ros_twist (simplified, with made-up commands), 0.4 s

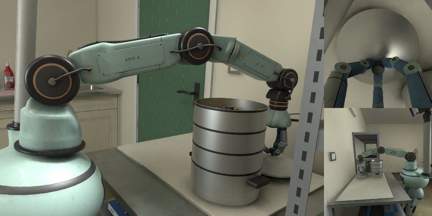R 667 -167 87, 0 0 -100, -98 -21 0, 17, tips 0 -16 146, 15 8 146, -14 8 146. Base. Camera -121 -662 394, 53 83 -19, 85 -53 3

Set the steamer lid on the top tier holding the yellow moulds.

twist: {linear: {x: -0.025, y: 0.000, z: 0.212}, angular: {x: 0.00, y: 0.00, z: 0.00}}
gripper: {position: 0.002}
thumb: {thumb_x: 0.000, thumb_y: 0.000, thumb_z: 0.000}
index: {index_x: 0.000, index_y: 0.000, index_z: 0.000}
middle: {middle_x: 0.000, middle_y: 0.000, middle_z: 0.000}
cmd_vel: {linear: {x: 0.000, y: 0.000}, angular: {z: 0.000}}
